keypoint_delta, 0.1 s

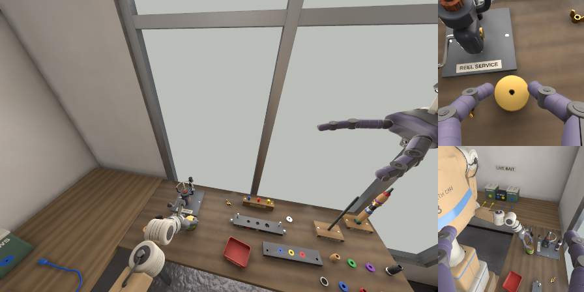R 246 159 226, -95 31 -3, -3 1 100, 126, tips 0 -74 146, 0 74 147. L -142 658 355, 17 78 60, 96 0 -28, 40, tips 0 28 146, 0 -29 147. Base. Camera 740, 0 58 81, 100 0 0

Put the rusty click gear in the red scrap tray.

R500500500 L500497486486475534514476522t500490498i500515496 B500500500
